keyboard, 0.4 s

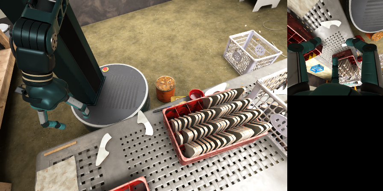R -263 405 233, 13 99 -1, 66 -8 75, 70, tips 0 -49 153, 35 20 153, -35 20 153. Camera 697, -8 81 58, 99 10 0

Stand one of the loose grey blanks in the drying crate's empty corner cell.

> a11 s11 k1 q3 x17 thumb 0 5 0 index -1 0 -1 middle 2 0 0
